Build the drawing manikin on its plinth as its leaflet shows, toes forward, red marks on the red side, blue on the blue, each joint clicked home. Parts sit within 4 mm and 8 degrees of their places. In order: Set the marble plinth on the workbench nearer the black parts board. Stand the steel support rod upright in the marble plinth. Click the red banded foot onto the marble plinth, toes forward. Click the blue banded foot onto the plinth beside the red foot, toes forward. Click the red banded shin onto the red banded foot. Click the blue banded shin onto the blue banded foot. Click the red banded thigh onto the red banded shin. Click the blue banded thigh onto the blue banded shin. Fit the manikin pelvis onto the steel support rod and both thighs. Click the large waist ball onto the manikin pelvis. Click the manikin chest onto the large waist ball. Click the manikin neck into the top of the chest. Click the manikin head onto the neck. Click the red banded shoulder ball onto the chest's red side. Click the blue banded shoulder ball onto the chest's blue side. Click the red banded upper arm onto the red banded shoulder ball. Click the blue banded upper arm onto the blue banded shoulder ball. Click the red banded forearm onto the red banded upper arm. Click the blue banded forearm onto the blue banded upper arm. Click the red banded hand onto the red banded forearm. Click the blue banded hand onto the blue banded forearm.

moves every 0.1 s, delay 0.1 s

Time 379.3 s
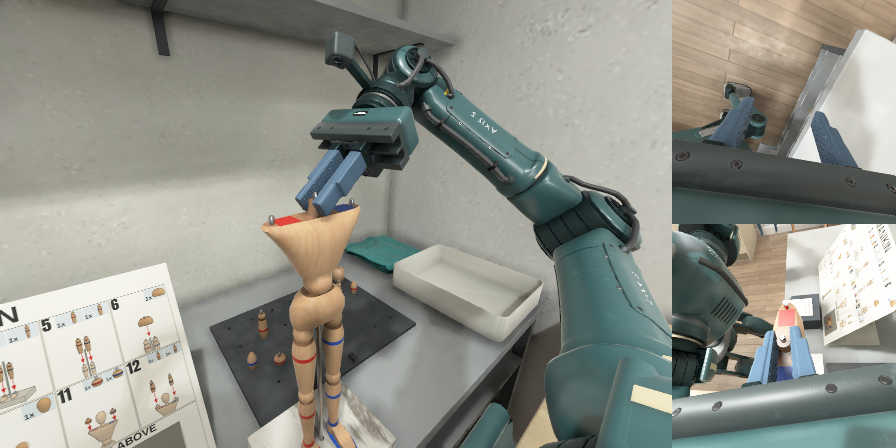C520 R497516318446560441426499567015e583530334 L380590176500600500429500570065e406501237 E460520

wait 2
R500508501
R500503500
R500500500
R501497500
hold
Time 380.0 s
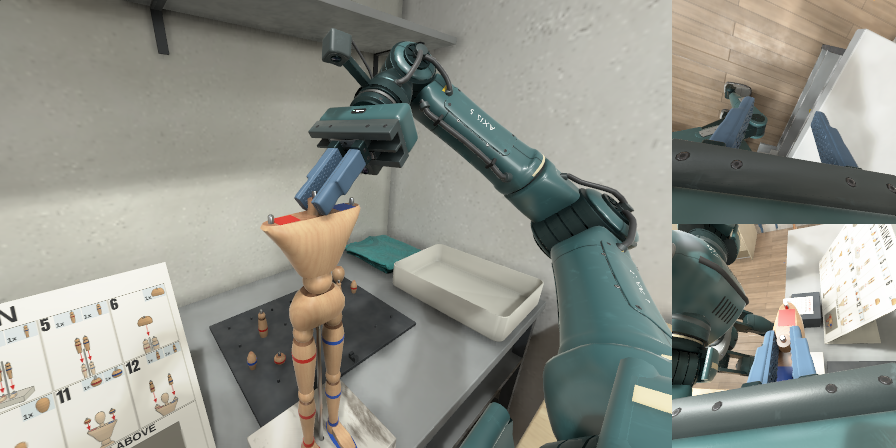C520 R496516318447562441425500567015e582529334 L380590176500600500429500570065e406501237 E460520

hold
R501497500500500500511
hold
hold
hold
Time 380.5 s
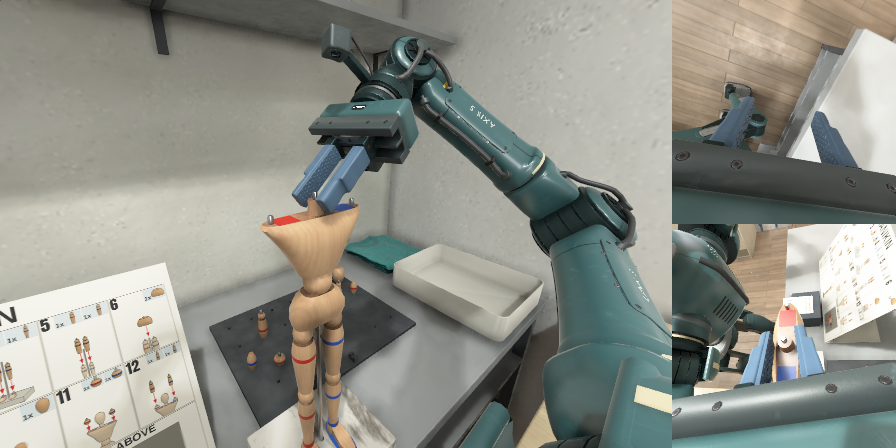C520 R497515318448562442426500567026e581528334 L380590176500600500429500570065e406501237 E460520

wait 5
R500501501
hold
hold
hold
R500490500
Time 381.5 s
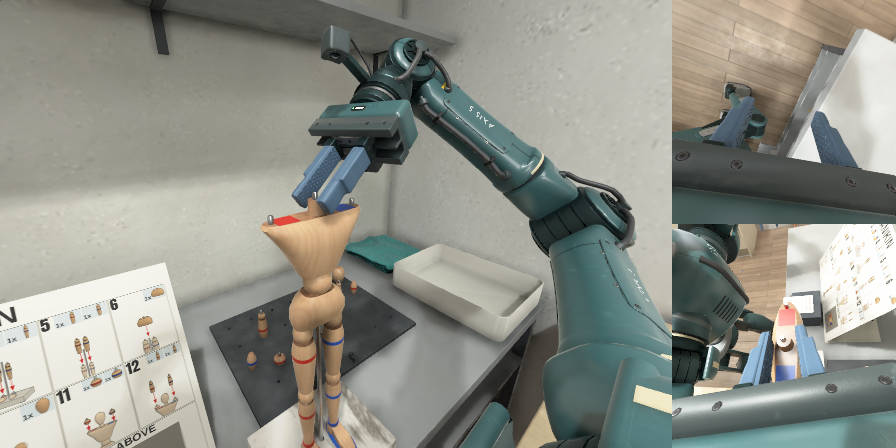C520 R497515318448562441425500567026e581528334 L380590176500600500429500570065e406501237 E460520

R499479500
R499473504500502500500
R500474509500504499500
R500486517501507499500
R500501524502510499529
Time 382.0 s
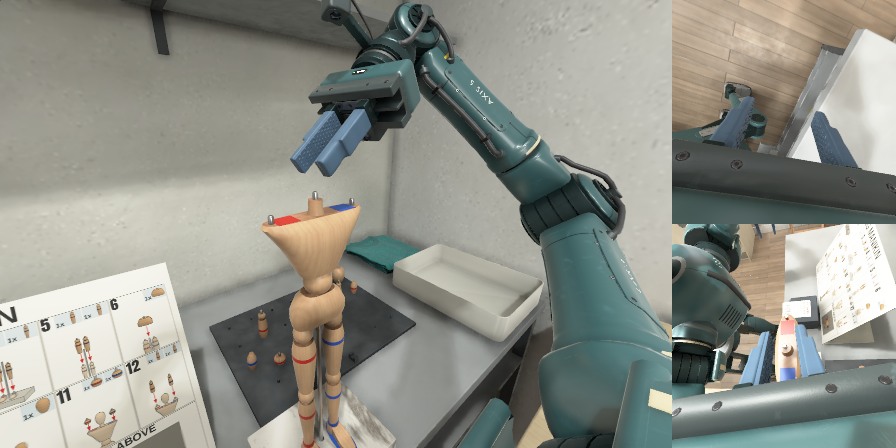C520 R497505320447562443427501569026e577524335 L380590176500600500429500570065e406501237 E460520

R501516534502514498500e511506496
R501528540502517498500e516511495
R501534543502518498500e517515495
R501536545502519497500
R501536545502519497500
